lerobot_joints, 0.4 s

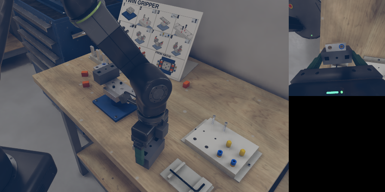R joints 55 45 103 0 32 -122, 247 -382 859, 0 0 -100, 91 -40 0, 90. Torso joints 494. Base. Camera -166 -437 1386, 77 13 -63, 16 -99 -1
{"j1.pos": 55.2, "j2.pos": 44.7, "j3.pos": 102.8, "j4.pos": 0.3, "j5.pos": 32.3, "j6.pos": -121.6, "grip.pos": 82, "t1.pos": 493.6, "forward.pos": 0.0, "left.pos": 0.0, "turn_left.pos": 0.0}

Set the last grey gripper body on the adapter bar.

{"j1.pos": 55.2, "j2.pos": 41.7, "j3.pos": 102.4, "j4.pos": 0.4, "j5.pos": 35.8, "j6.pos": -121.7, "grip.pos": 73, "t1.pos": 493.8, "forward.pos": 0.0, "left.pos": 0.0, "turn_left.pos": 0.0}
